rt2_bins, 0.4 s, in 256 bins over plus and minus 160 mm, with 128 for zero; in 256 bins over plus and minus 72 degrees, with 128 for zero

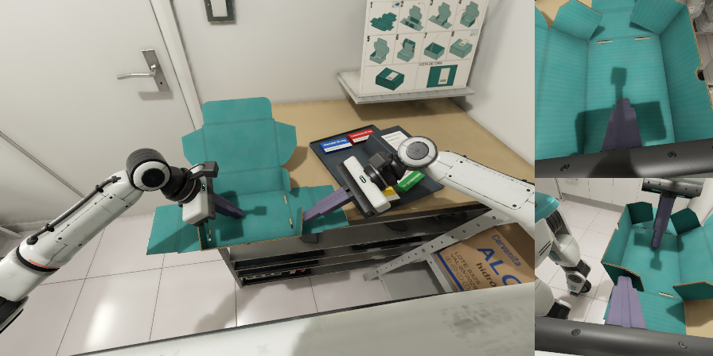R 359 -144 901, -10 77 -63, 99 13 0, 0. L 414 34 859, 5 -50 -86, -100 -9 -1, 0. Base. Head -8 52. Camera 142 -10 1353, 61 -9 -79, -14 -99 0

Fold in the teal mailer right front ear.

0 126 174 119 119 127 153 255 128 128 128 128 128 128 254 128 128 128 128 128
